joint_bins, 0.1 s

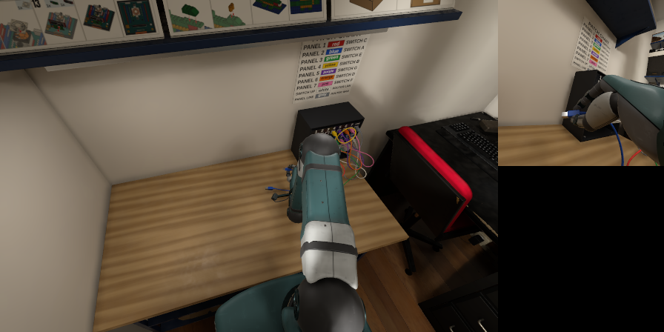R joints 22 76 105 -91 27, 630 -198 922, 84 -5 -54, 42 -56 71, 1, tips 13 34 124, 18 55 126, 7 45 63. Torso joints 775. Base. Head -15 49. Camera 16 153 1725, 64 -17 -75, -26 -97 0

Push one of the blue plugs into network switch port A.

132 131 123 116 106 1 128 128 128 128 128 128 128 128 128 128 128 128 128 128 128
